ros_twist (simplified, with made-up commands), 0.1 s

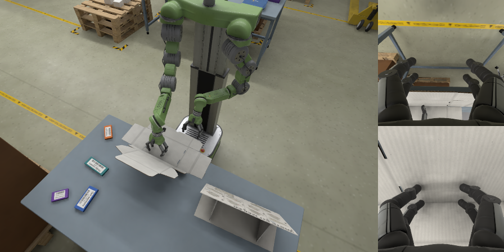R 591 -36 821, 21 1 -98, 0 100 1, 75, tips 19 -46 146, 18 45 146, -18 45 146, -18 -45 146. L 333 85 774, 42 0 -91, 0 100 0, 99, tips 18 58 147, 18 -58 147, -18 -58 147, -18 57 147. Base. Camera 1080 416 1959, -54 -25 -80, -46 89 2

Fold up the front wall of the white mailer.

right_twist: {linear: {x: 0.000, y: 0.000, z: 0.000}, angular: {x: 0.00, y: 0.00, z: 0.00}}
right_gripper: {position: 0.076}
right_thumb: {thumb_x: 0.000, thumb_y: 0.000, thumb_z: 0.000}
right_index: {index_x: 0.000, index_y: 0.000, index_z: 0.000}
right_middle: {middle_x: 0.000, middle_y: 0.000, middle_z: 0.000}
right_ring: {ring_x: 0.000, ring_y: 0.000, ring_z: 0.000}
left_twist: {linear: {x: 0.000, y: 0.000, z: 0.000}, angular: {x: 0.00, y: 0.00, z: 0.00}}
left_gripper: {position: 0.100}
left_thumb: {thumb_x: 0.000, thumb_y: 0.000, thumb_z: 0.000}
left_index: {index_x: 0.000, index_y: 0.000, index_z: 0.000}
left_middle: {middle_x: 0.000, middle_y: 0.000, middle_z: 0.000}
left_ring: {ring_x: 0.000, ring_y: 0.000, ring_z: 0.000}
cmd_vel: {linear: {x: 0.000, y: 0.000}, angular: {z: 0.00}}
